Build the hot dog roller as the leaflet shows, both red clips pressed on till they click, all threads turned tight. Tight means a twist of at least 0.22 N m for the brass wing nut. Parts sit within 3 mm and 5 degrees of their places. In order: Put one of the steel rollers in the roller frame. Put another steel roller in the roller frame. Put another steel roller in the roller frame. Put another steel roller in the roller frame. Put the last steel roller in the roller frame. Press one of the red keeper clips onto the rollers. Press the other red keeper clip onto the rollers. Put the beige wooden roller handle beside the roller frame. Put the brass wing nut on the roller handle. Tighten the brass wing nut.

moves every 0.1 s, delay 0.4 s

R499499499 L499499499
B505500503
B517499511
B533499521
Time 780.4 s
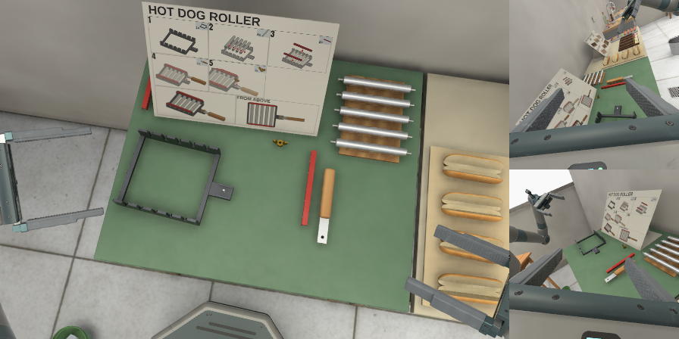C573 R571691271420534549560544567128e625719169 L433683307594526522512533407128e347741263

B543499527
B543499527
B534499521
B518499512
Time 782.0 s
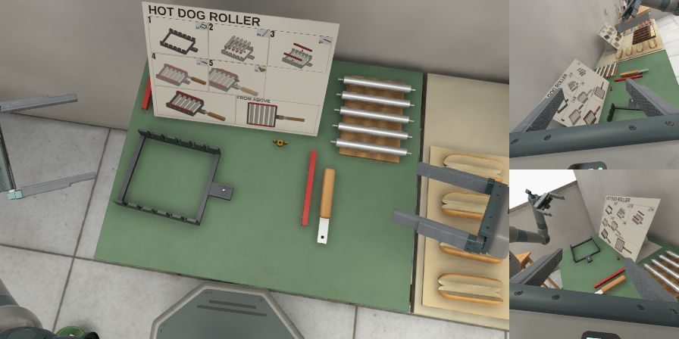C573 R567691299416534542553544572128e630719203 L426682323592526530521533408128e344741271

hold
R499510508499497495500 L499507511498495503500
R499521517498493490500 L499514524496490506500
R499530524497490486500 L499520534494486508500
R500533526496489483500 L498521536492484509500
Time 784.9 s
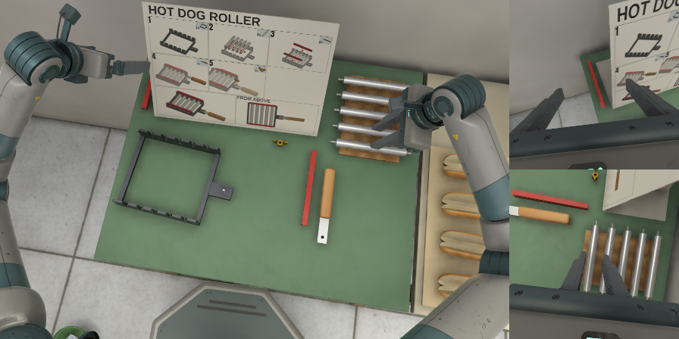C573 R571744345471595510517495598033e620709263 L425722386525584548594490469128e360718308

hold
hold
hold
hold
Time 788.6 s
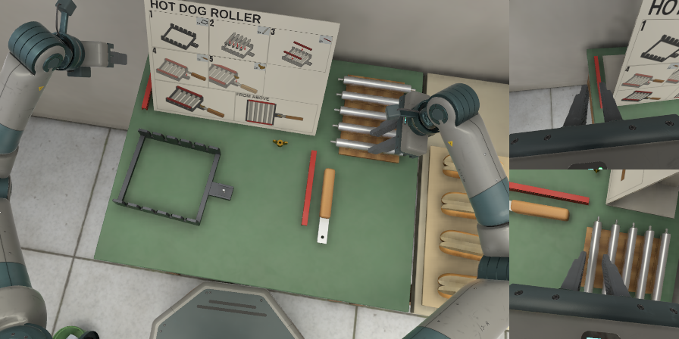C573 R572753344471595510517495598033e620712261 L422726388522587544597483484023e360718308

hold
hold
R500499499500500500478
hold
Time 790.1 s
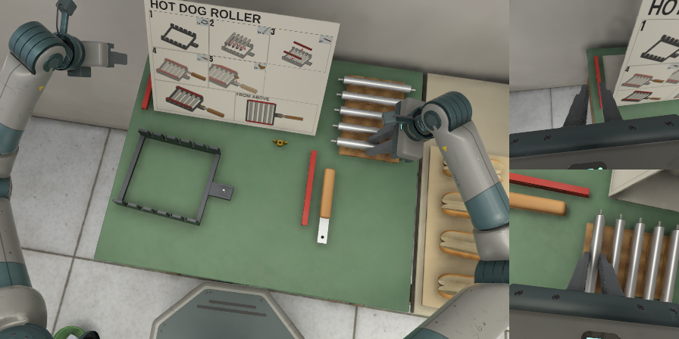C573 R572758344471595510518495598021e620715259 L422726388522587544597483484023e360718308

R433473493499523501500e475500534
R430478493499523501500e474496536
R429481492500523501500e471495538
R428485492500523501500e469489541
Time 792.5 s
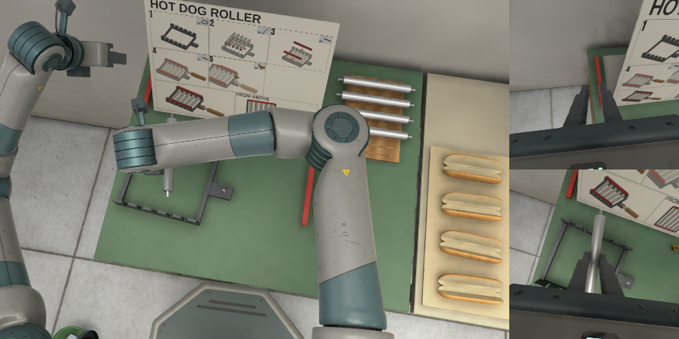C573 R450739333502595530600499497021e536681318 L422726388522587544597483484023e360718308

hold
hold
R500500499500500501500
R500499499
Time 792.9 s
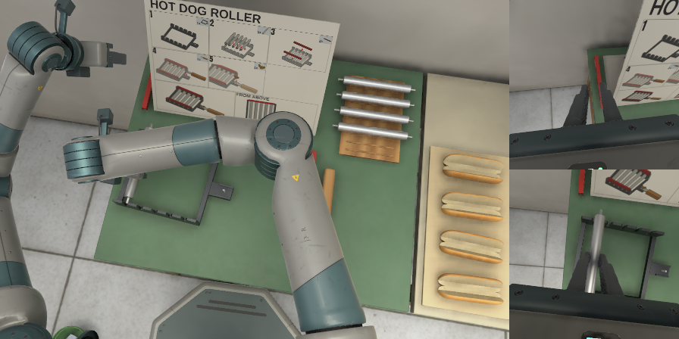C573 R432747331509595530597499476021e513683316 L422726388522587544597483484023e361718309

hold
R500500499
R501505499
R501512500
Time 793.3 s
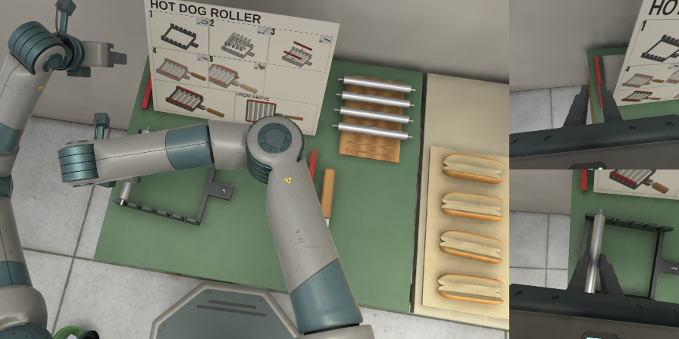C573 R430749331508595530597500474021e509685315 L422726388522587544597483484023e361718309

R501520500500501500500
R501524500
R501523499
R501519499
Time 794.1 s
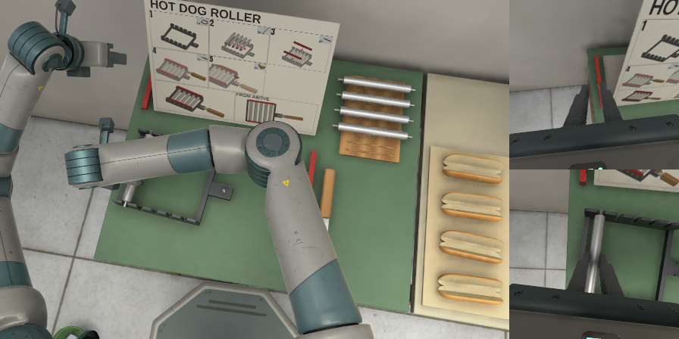C573 R430757332509595529596499474021e509689314 L422726388522587544597483484023e361718309

hold
hold
hold
hold
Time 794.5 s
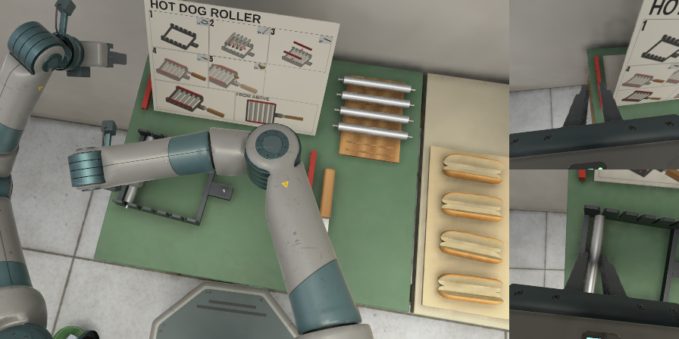C573 R430760332509595529596499474026e509691314 L422726388522587544597483484023e361718309

hold
R502499498
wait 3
R501499499
hold
hold
R501488499
R504477499500499500500
R518468502500495500500
R535466505500490500500
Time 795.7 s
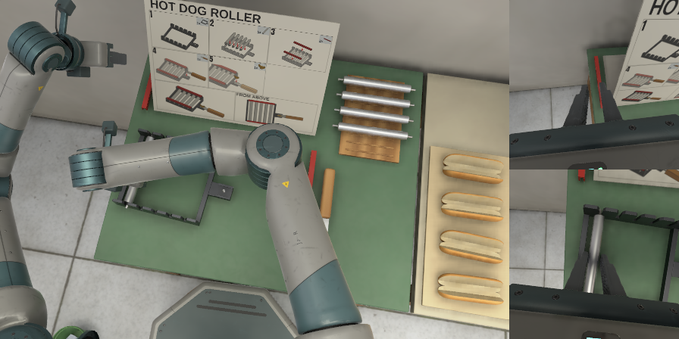C573 R430760331509595529596499474026e510692314 L422726388522587544597483484023e361718309

R554470510500484500500
R566476512500479499500
R572481513500476499500
R573485512500475499500e587484500
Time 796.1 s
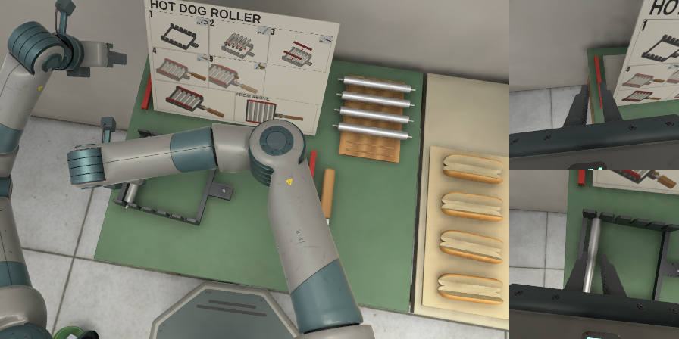C573 R433754332508595530597499476026e511689315 L422726388522587544597483484023e361718309

R574488512500475499500
R574491512500474499507
R575493512499474499500
R575494512499474499500
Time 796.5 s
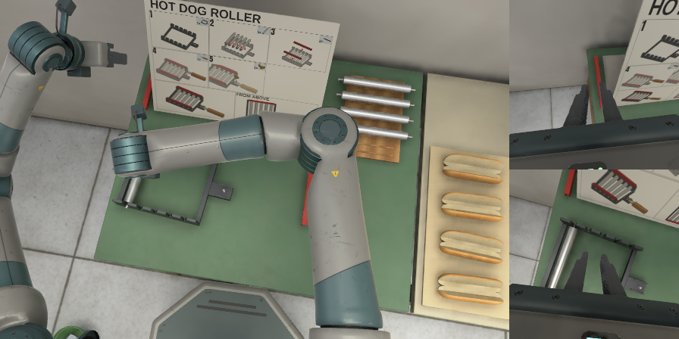C573 R452747335502595531600499498026e532683318 L422726388522587544597483484023e361718309

R575494512500475499500
R575495512500475499500e580494466
R575495511501475499500e578493461
R575496511501475499500
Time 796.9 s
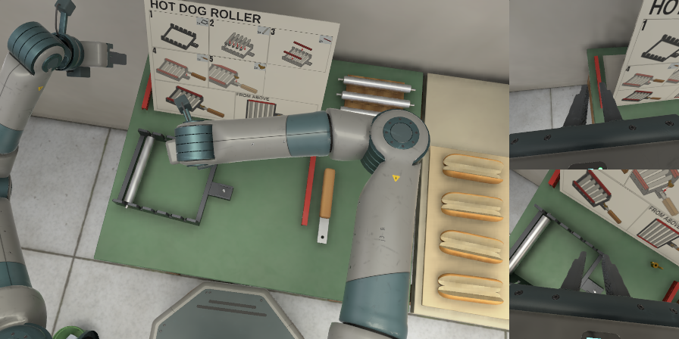C573 R475744339494595530597498525033e560679315 L422726388522587544597483484023e361718308

R576497511501474499500
R576498512500474499500
R576498512500474500500
R575499512500475500500
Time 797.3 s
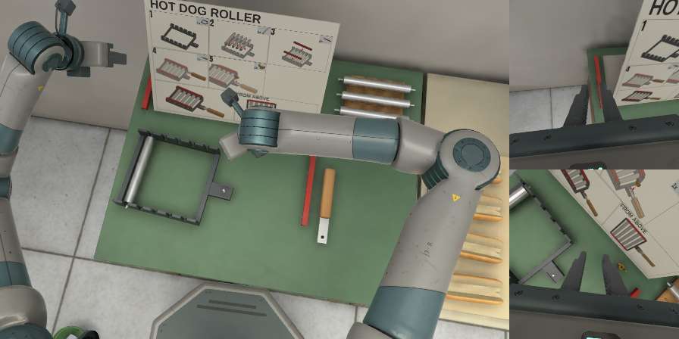C573 R498743343487595528586497550033e586677304 L422726388522587544597483484023e360718308

R575499511501475500500e541500458
R575500511501474499500e535500461
R575500511501474499500e530500464
R575502511501474499500e523502471
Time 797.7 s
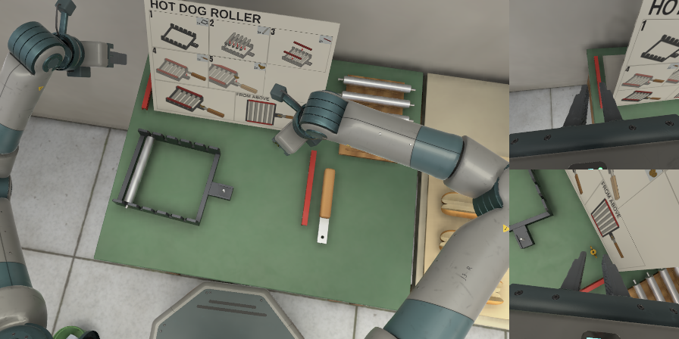C573 R521742347480595523569497572033e606677290 L422726388522587544597483484023e360718308

R575504511501474500500e518504476
R574505511501475500500
R568506510501479500500
R558508508501483500500
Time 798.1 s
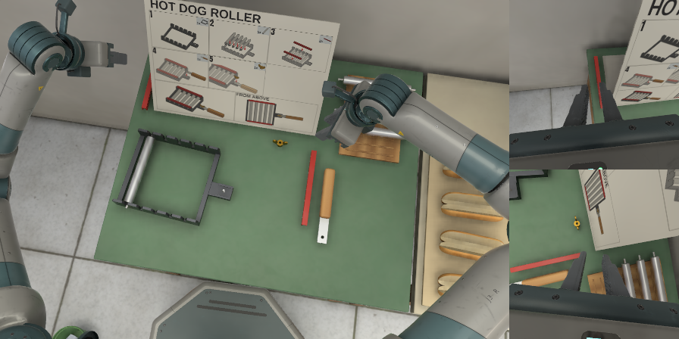C573 R544742350475595518547496588033e618677277 L422726388522587544597483484023e360717308

R539507504
R521503502
hold
hold
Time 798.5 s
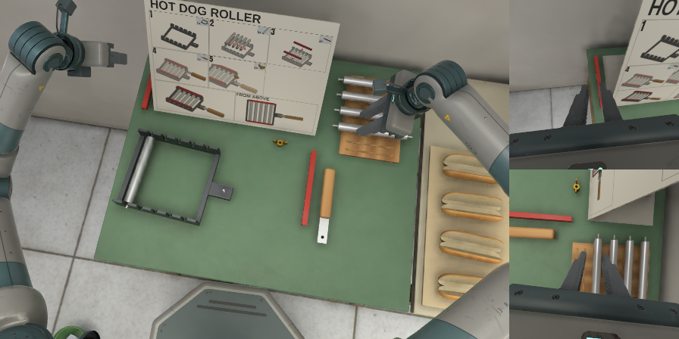C573 R567745353470595511524496597033e624678269 L422726388522587544597483484023e360718308

hold
hold
hold
hold
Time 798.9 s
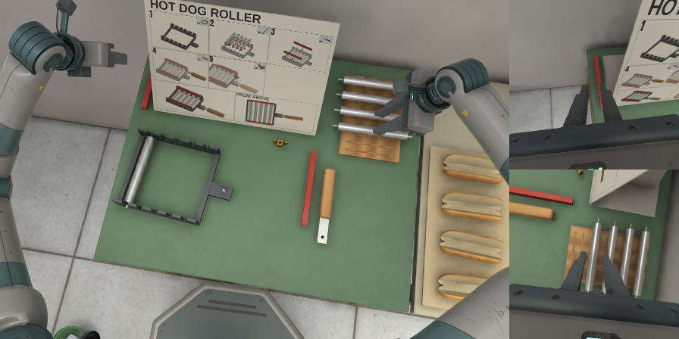C573 R574746354470595510517495598033e625679267 L422726388522587544597483484023e360718308

R498499500
hold
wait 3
R499512499
R499525499
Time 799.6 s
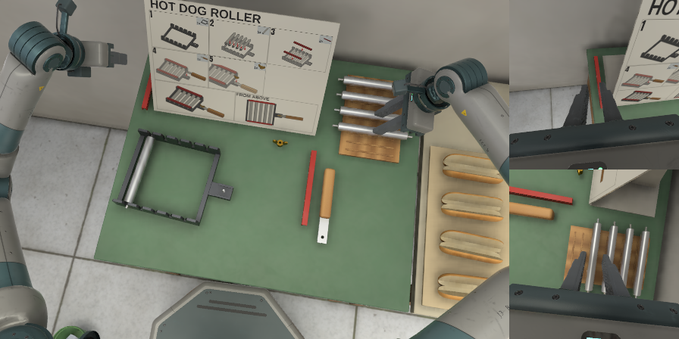C573 R574746354470595510517495598033e625679267 L422726388522587544597483484023e360718308

R499534500
R500535501
R499528501
R499521500
R499513499
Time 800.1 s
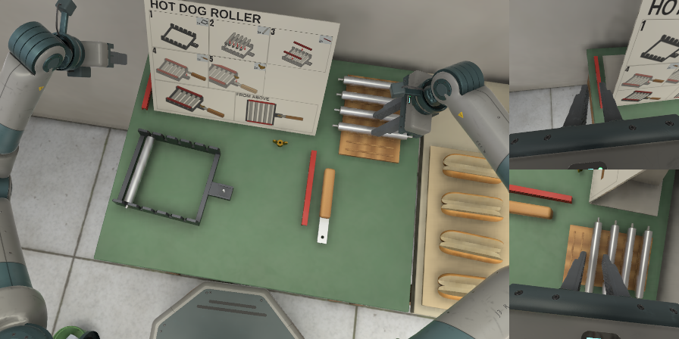C573 R574750354470595510517495598033e624680268 L422726388522587544597483484023e360718308

R500507499
hold
hold
hold
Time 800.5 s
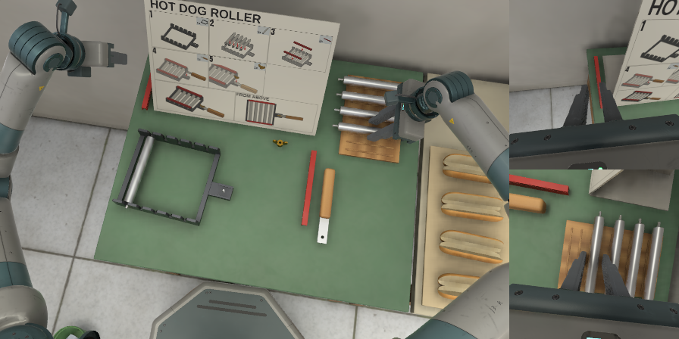C573 R574759355470595510517495598033e623685268 L422726388522587544597483484023e360718308

R500499499500500500478
hold
hold
hold
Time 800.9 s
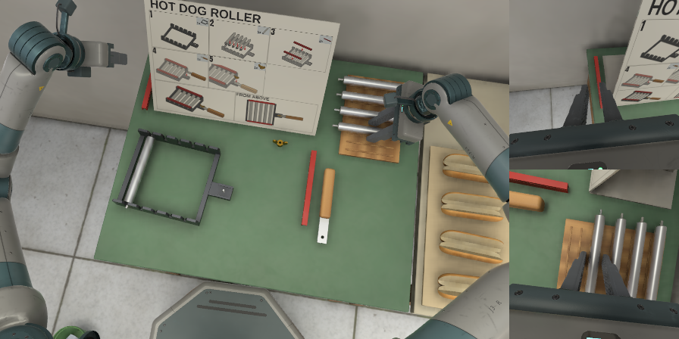C573 R574761355470595510517495598033e623686268 L422726388522587544597483484023e360718308

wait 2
R499491499
R499482497500501500500
R495470486500505500500e507484492
R489461473500509500500
R477458463500515500500
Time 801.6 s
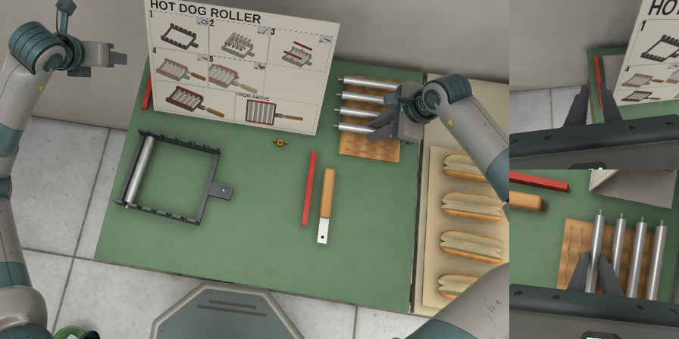C573 R574761355470595510517495598021e623686268 L422726388522587544597483484023e360718308

R464459460499519500500
R451464464499522501500
R442469471498523501500
R436475478499523501500
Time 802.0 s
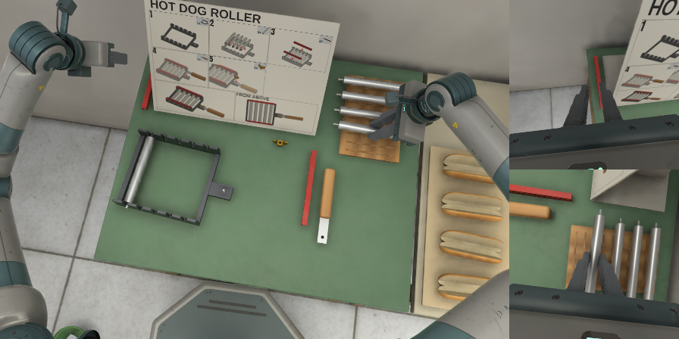C573 R572752351471595512523495597021e625682266 L423726388522587544597483484023e360718308

R432479483499523501500
R429483487499523501500e475489540
R428485490499524501500
R428488492499524501500
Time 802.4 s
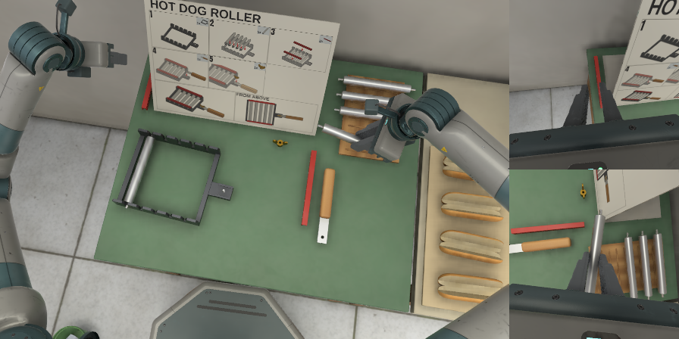C573 R558742341474595518545495589021e628677261 L422726388522587544597483484023e360718308

R427490493500524501500
R427492494500523501500
R427493495500523501500
R427495495500523501500e434495555
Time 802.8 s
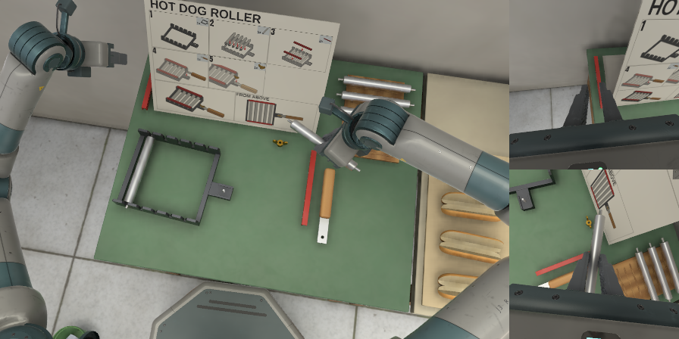C573 R536737337479595523565497575021e622674272 L422726388522587544597483484023e360718308

R427496495500524501500e430493552
R427498495500524501500
R428500495500524501500
R428502494500524501500
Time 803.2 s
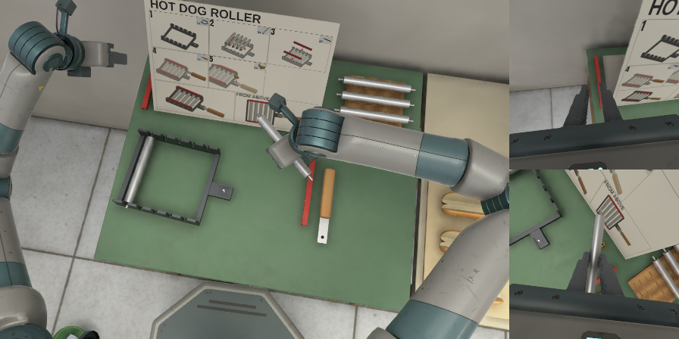C573 R514734336484595527582497557021e607672289 L422726388522587544597483484023e360718308

R428503493501524501500
R428505491501524501500
R429507490501523501500
R430510489501523501500
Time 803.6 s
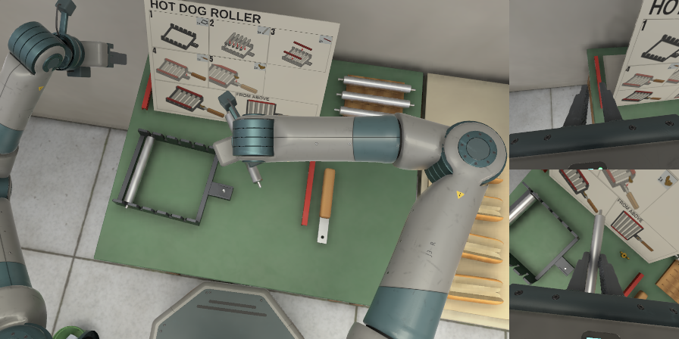C573 R491734335491595529594498534021e585670305 L422726388522587544597483484023e360718308

R430513489501523502500e414509509
R432517488501524502500
R435522487501523501500
R445528487501519501500
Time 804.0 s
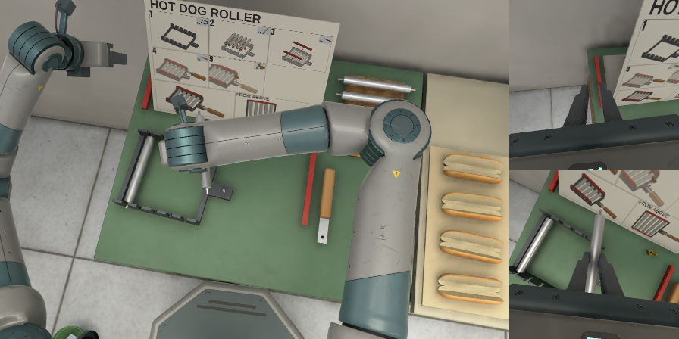C573 R469736334499595531600498509021e558671315 L422726388522587544597483484023e360718308

R457530489501514501500
R474523493501509501500
hold
R496504498
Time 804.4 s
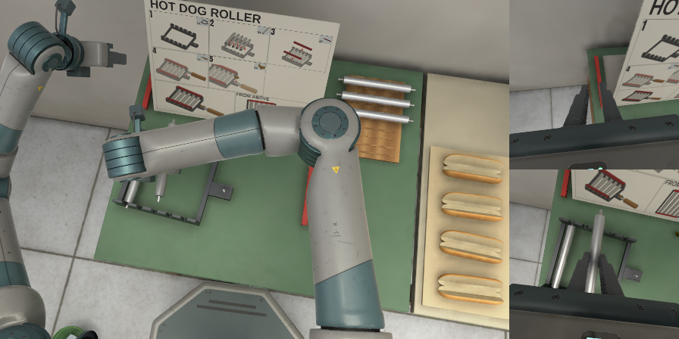C573 R448742331506595531599499484021e531674318 L422726388522587544597483484023e360718308

hold
hold
hold
hold
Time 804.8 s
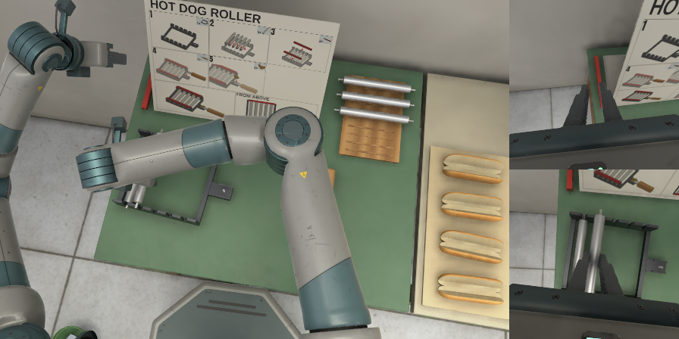C573 R439749329509595531596500474021e518680317 L422726388522587544597483484023e361718308

hold
R502499499
R503499499
hold
hold
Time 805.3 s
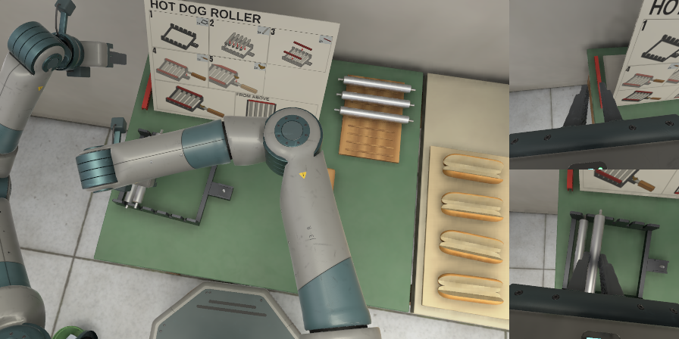C573 R438749329508595531596500474021e517680317 L422726388522587544597483484023e361718308

hold
hold
R501505499
R501512499
R501520499
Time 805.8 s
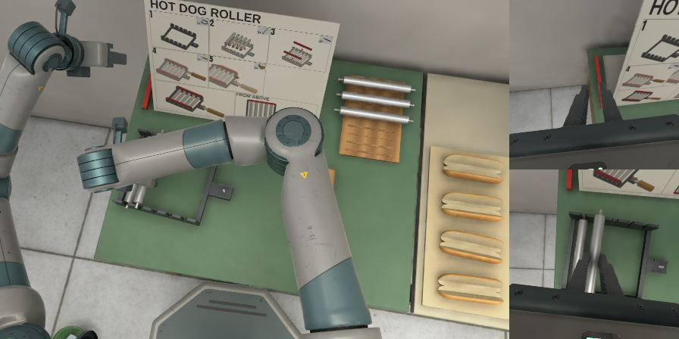C573 R439750329508595531596500474021e518680317 L422726388522587544597483484023e361718308

R501524499
R501523499
R501520499
R501513499
R501507499499500500510
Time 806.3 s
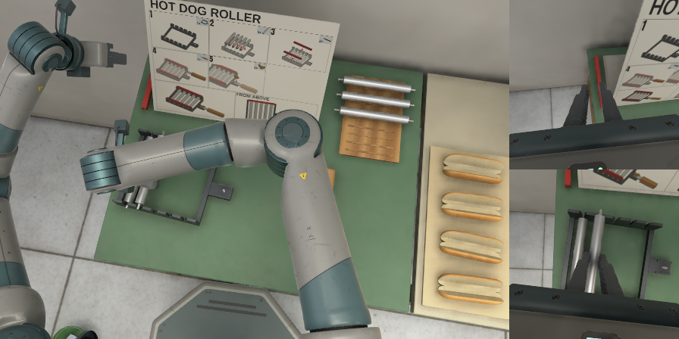C573 R439754329508595531596500474021e518682316 L422726388522587544597483484023e361718308

R501503499499500500505
hold
hold
hold
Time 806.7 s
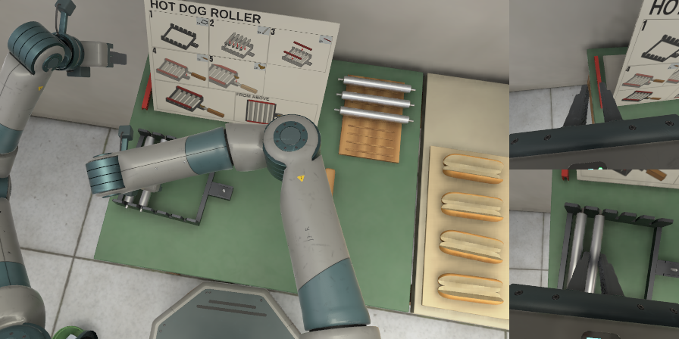C573 R439760329508595531596500474022e518686316 L422726388522587544597483484023e361718308

hold
hold
hold
R501488499
R503476500500499500500
